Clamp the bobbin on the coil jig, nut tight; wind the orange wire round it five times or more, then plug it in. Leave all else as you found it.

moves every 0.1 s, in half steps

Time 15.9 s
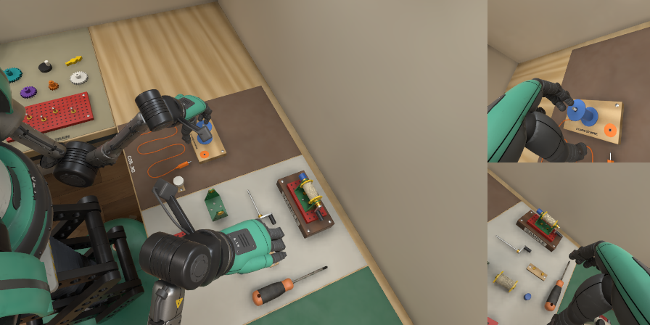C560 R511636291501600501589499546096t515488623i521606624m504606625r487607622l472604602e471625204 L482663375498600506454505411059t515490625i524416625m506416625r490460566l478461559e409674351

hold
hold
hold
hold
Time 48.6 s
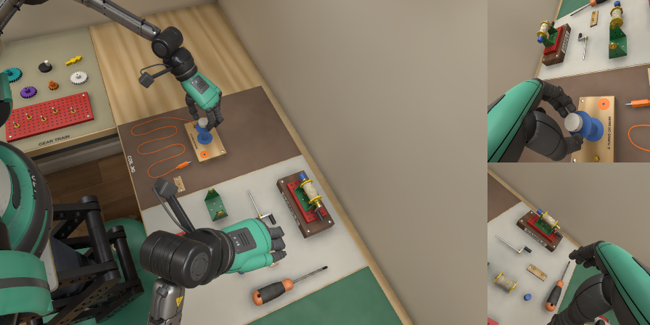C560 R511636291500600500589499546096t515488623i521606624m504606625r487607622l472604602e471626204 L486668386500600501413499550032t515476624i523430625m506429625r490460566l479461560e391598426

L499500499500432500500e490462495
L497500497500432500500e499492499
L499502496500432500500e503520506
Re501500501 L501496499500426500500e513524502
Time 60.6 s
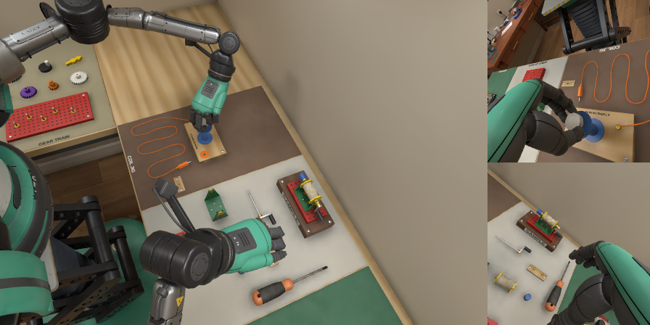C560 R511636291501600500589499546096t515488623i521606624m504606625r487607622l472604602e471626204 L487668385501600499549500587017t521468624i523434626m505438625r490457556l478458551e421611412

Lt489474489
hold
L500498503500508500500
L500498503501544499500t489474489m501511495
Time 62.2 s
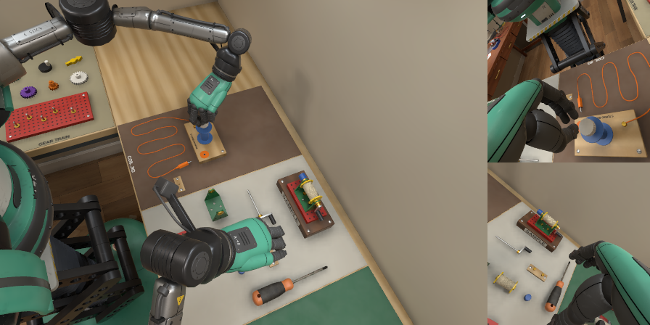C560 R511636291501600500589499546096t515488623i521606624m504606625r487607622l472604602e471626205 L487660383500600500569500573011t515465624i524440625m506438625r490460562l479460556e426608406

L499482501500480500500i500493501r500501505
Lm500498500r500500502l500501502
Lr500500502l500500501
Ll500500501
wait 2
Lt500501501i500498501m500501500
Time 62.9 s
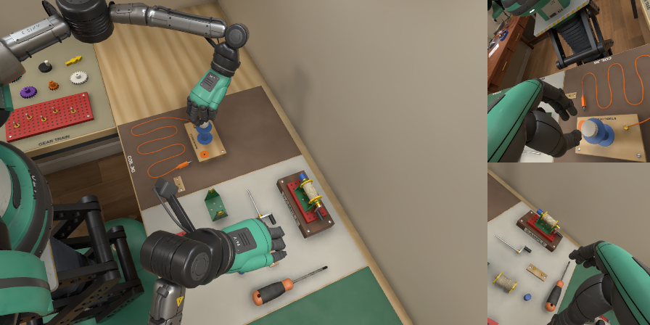C560 R511636291501600500589499546096t515488623i521606624m504606625r487607622l472604602e471626204 L487659383500600500564500577021t515471624i524436625m506435625r490460566l479461560e424607408

Lt499510502i499488502m499508494
Lt500524502i497473502m499519477
Lt500534499i493466498m500519461
Lt500530497i494473496m501511460
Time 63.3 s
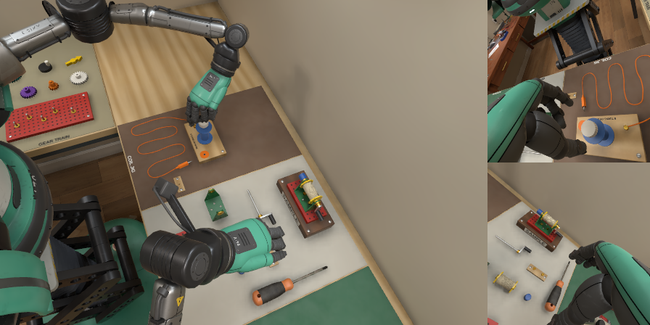C560 R511636291501600500589499546096t515488623i521606624m504606625r487607622l472604602e471626204 L487659383500600500564500577047t515494626i520409628m505454600r490460566l479461560e424607408

Li495486496m501503478
Lm500501492
Lm500499496
Lm500499496
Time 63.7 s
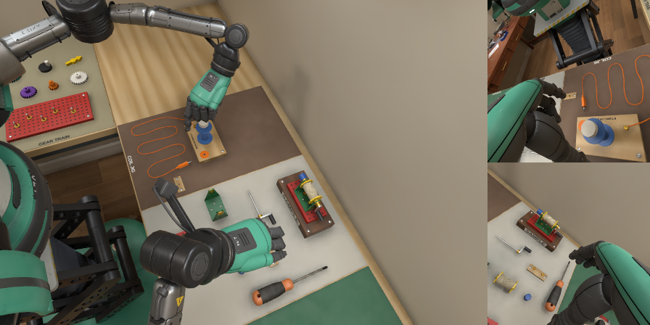C560 R511636291501600500589499546096t515488623i521606624m504606625r487607622l472604602e471626204 L487659383500600500564500577070t515511623i515395624m506457577r490460566l479461560e424607408

hold
hold
Rm500499500
Ri498500500m500485500r500492501l500499501
Ri496500500m500453485r500462496l502480507
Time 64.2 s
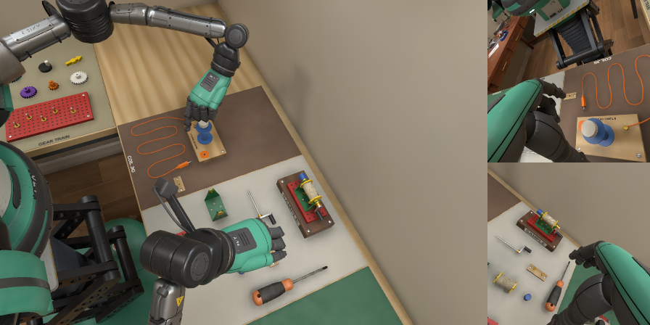C560 R511636291501600500589499546096t515488623i521606624m504602625r487605622l472604602e471626204 L487659383500600500564500577071t515512623i515395624m506456574r490460566l479461560e424607408

Ri495500500m501446465r502438471l505448498
Rm502460454r502448450l507438471
Ri498500500m502484466r503476452l505461452
Rl502488464
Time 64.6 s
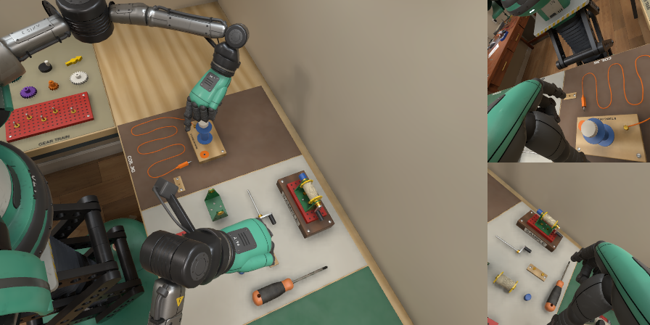C560 R511636291501600500589499546072t515488623i516604624m506545580r490540575l479538577e471626204 L487659383500600500564500577071t515512623i515395624m506456574r490460566l479461560e424607408

Rm501499494l500501484
Rm500499498r500500498
Rr500500499l500501497
Rt500501500i500499500 L499498499i500504501
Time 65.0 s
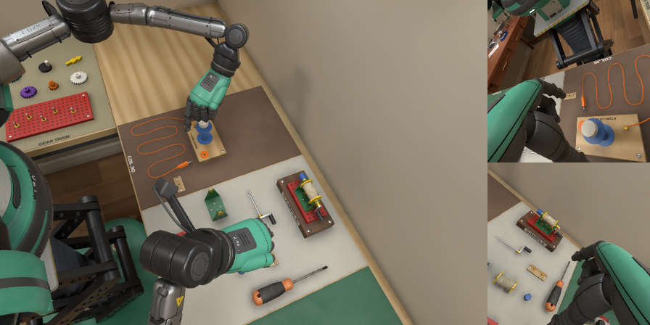C560 R511636291501600500589499546072t515488623i515605624m506543574r490540566l478539560e471626204 L487659383500600500564500577071t515512623i515395624m506456574r490460566l479461560e424607408

R498502507497496497500t500505502i500495502r500500499 L497498497500494500500t500496501i499507502
R493506517493488493500t500512503i500488503m500500498r500500498l501500498 L496498496500486500500t500495501i499507501
R490512528489482491500t500510503i500491503 L493500493500478500500t500492501i500506501e482494519
R488516535487476488500t500501500i499500500m500500501r500500501l500499500 L492500491500472500500t500494500i500504500e475490523
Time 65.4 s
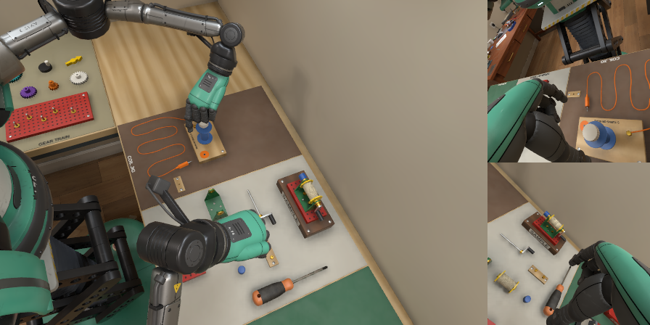C560 R509638295506600495584498554057t515498626i515595627m506543573r490540565l479539558e474628207 L486658382500600500554500584060t515505624i515404625m506456574r490460566l479461560e422607410

R488516540485474486500t500499500i499500500m500500501r500500501l500500501 L492500488500468500500t500495500i500504500
R485516540485474484500t500495499i500504499m500500501r500500501l500500501 L491498487500468500500t500499500i500501500
R485518540487474485500t500501499i500499499 L491500487500468500500t500490501i500511501m500500499r500500499l500500499
R486518539485474486500 L492498488500468500500t500496500i500504500m501500500r500499500l501500500
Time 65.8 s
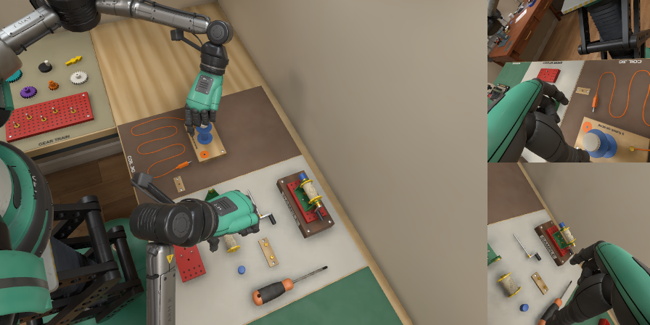C560 R507642303519597487571496570059t515496625i515597626m506543574r490540566l479539559e478633215 L484658379500600500533500595048t515497625i515412626m506456574r490460566l478461559e416606415

R486518539485474486500i500497499 L492500488500468500500t500496499i500503496m500500501r500499500
R485518537484474485500t499503500i500497500 L491500490500468500500t500498496i500501493m500500501r500500501
R485518537485474484500t500505500i500496500 L489500488500468500500t500496493i500503492
R485518537487474485500t500510501i500490501 L491500487500468500500t500496493i500503493e468492518
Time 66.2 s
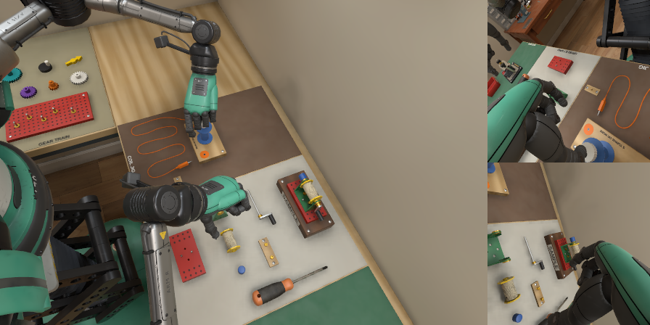C560 R504646311534592481556497583052t515501625i515592625m506543574r490540566l479539559e482636222 L482659376500600500509500600042t515493620i515415618m506456575r490460567l479461560e409606420

R485518537485474486500t500499500i500499500 L491502487500468500500t500496493i500504494
R484520536485474486500t500502500i500497500 L492504488499470499500t500495498i500503500m500500499r500500499
R481520536485474486500t500501499i500498499 L492506488499470499500t500499498i500500499
R478520536485474486500 L491508487500470500500t501496492i501504493
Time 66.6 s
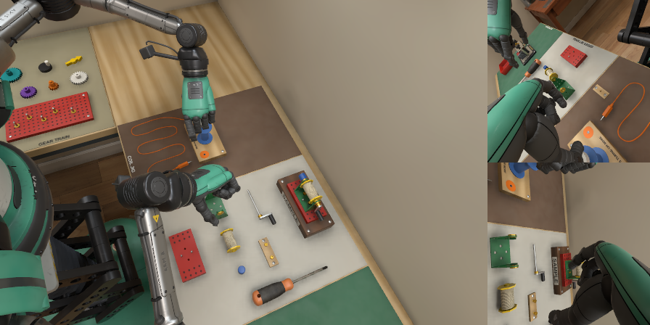C560 R501650319547585478538502592046t515504624i515587625m506543574r490540566l479539559e485639229 L481660373500600500485500599036t515489615i515418614m506456574r490460566l479461560e402605423

R477522534485474486500t500503500i500496500 L491512487500472500500t501497493i501503493
R475522533488474487500t500505500i500496500 L489518488500474500500t501496494i501504495
R473522532488474487500t500505500i500495500 L491530487500476500500t500496497i500504498e478502509
R468524534485476486500t500504500i500496500 L490544485500480500500t500495498i500504499e484502506
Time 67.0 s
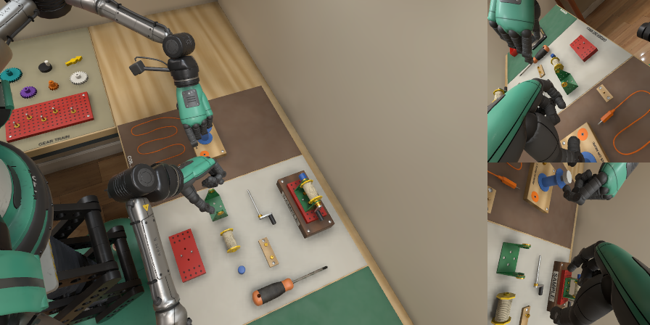C560 R496655326560577480520509597039t515509624i515582625m506543574r490540566l479539559e486641235 L479665370500600500467500594028t516483607i516424607m506456574r490460566l479461560e397606425

R466524533485476486500t500504500i500496500 L488554484500484500500t500495499i500505500m500500501
R463524530487476488500t500504500i500496500 L487560485500484500500t501496500i501505501
R459526529488476487500t500504500i500495500 L488562484500484500500t501497500i501505500
R454528530488476487500t500505500i500496500 L488560484500486500500i501505500
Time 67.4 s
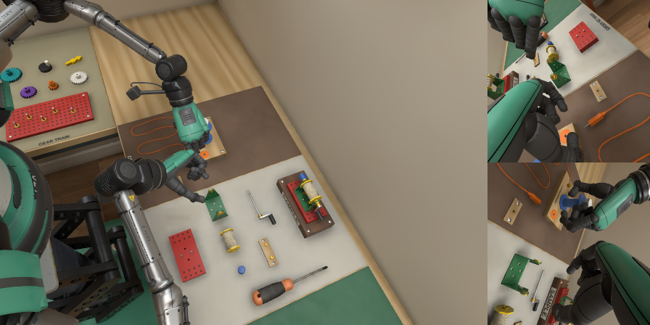C560 R488660333571568484504518598032t515513624i515576625m506543574r490540566l479539559e487644243 L476678367499600500456500590020t517478607i517430608m506456575r490460566l479461560e396609426

R452528530487476488500i500496500 L490552485501488499500t500498500i500504500
R450528528487476488500t500504500i500497500 L491542490501488499500t500497500e500504500
R465520518491484492500t500504500 L495526494t500496500e500500500
R484508506t500501500 Lt500499499i500502499
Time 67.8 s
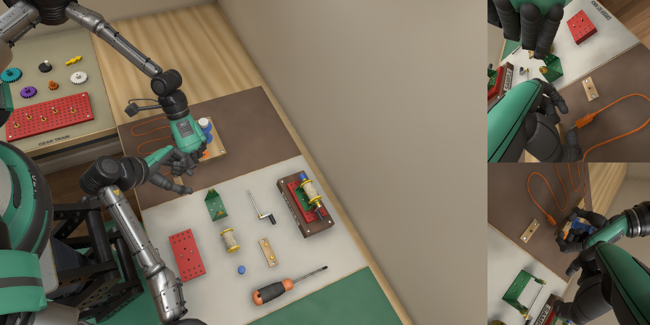C560 R479665338578562489493526596025t515518624i515573625m506543574r490540566l479539559e486646250 L475686365500600501450499587015t517474607i517433608m506456575r490460566l479461560e396611425

R497502500500498500500t501515497i502485497m500500499r500500499l500500499 Lt500495498i501506497m500500498r500500498l500500499
Rt500502500i500499500m500500501r500500501l500500501 Lt500499500i500499500m500500499r499500500l499500500
Ri499503501m500500501r500500501 L500500500t500497499i500503499m500500499r500500499l500500499
Rl500500501 L497514500t501500501i500498501m500500501r500500501l500500501
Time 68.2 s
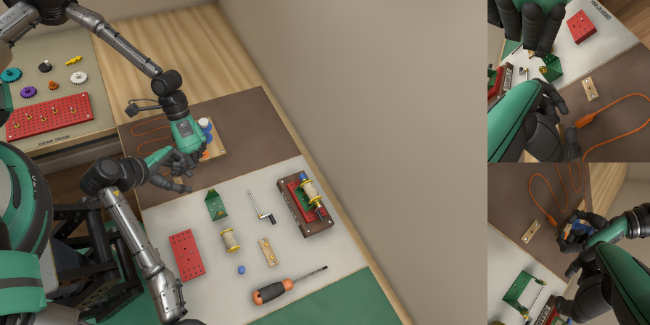C560 R479665338578562490492526596020t515522624i515571625m506543574r490540566l479539560e486646250 L475686365500600501450499587010t517471605i518436607m506456573r490460565l479461559e396611425

L496532501i500499501
L496538501t500501501
L497530500499502499500
L499516499
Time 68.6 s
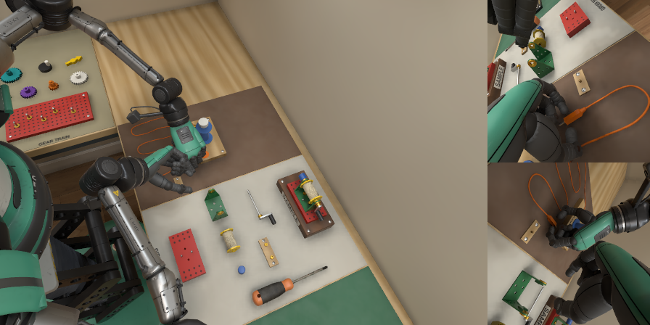C560 R479665338578562490492526596022t515521624i515572626m506543575r490540566l478539560e486646250 L474694365500600500451500587012t517472606i518434608m506456574r490460566l479461560e397614425

L500504500500500500500
L500500500
Lt500499500i500501500
Lt500495500i500505500
hold
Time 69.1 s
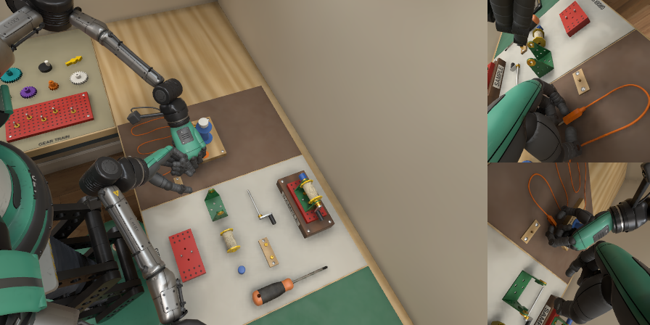C560 R479665338578562490492526596022t515521624i515572626m506543575r490540566l478539560e486646250 L474694365500600500451500587008t517469607i518437608m506457574r490460566l479461560e397615425

Li500505500
Lt500498500i500505500
Li500505500
Lt501498500i501505500
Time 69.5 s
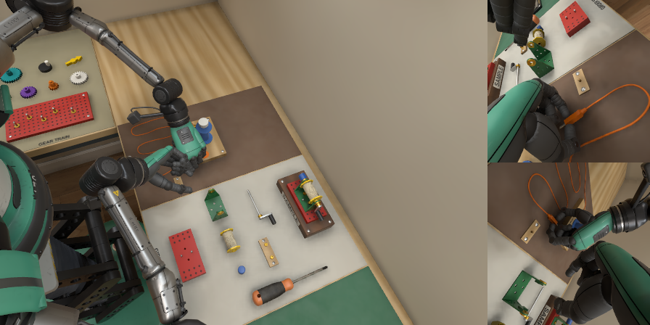C560 R479665338578562490492526596022t515521624i515572626m506543575r490540566l478539560e486646250 L474694365500600500451500587003t517467607i518442609m506457574r490460566l479461560e397615425

Lt500501499i500501499
Lt501498498i501503497m500500498r500500499l500500498
Lt501495497i501505496m500500497r500500497l501500497
R499500501t500502500i500498500 Lm500500497
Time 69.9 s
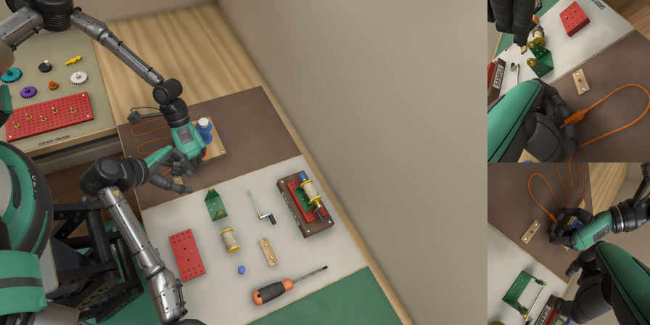C560 R479665338578562490492526596022t515521624i515572626m506543575r490540566l478539560e486646250 L474694365500600500451500587001t518466605i519444607m506456572r490460564l479461558e397615425

R482508510496492496500t500504499i500496499m500500499r500500499l501500499 L500494500t500495498i501505498m500500497r500500497l501499497
R459520526489482491500t500501500i500498500m500501500 L500486500i501504499m500500497r500500497
R448524541485474486500t500501500i500498500e502504562 L499470499500504500500t500495498i501505498m500500497r500500497l500500498
R446522551483472483500t500505500i500494499m500500499r500500499l500500499e500500572 L500456497500508500500t500494498i501506498m500500497r500500497l500500498e499480501
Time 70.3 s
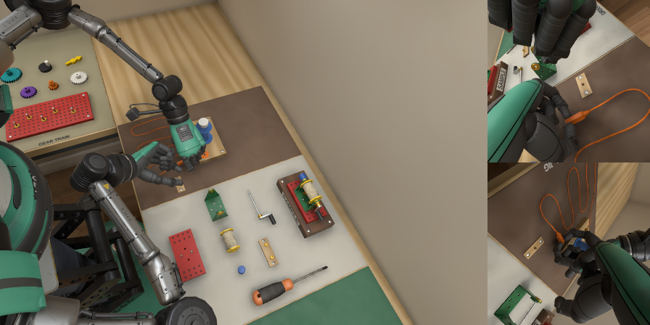C560 R471669345584555497481535592019t515523624i515569626m506544574r490540566l479539559e486648258 L474689365500600500452500588000t518465606i519444608m506456568r490460561l479460555e396614425

R448518559483472483500t500502500i500498500m500499500r500500501l500500501 L500448494500514500500e499478501
R451512565484470485500t500502500i500497500r499500500l500500501 L499444493500516500500m500500497r500499497l500499498e500480500
R458510559487474488500i500502500m500500501r500500501 L499460496499512501500e500488500
R469506549491480490500i500501500 Li501507496m500500497l500499498
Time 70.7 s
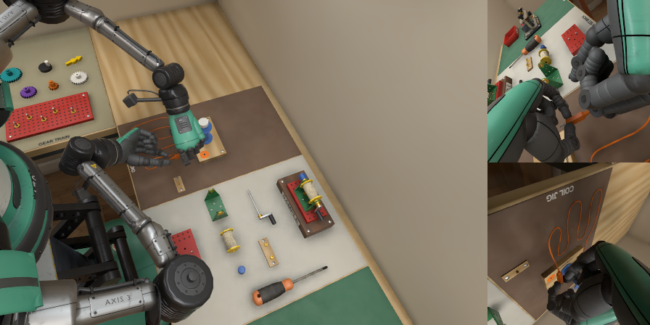C560 R461671358589545508469548582014t515526624i515567625m506543574r490540566l479539560e484647275 L474680364500600500461500592000t518465606i519444608m506456565r490459558l479459552e396610425

R481504530495486494500 L501496499m500499498r499499499
R494502511 L499500499500500500500
R499500501
R499498499500500500500 Lr500499499l500499499
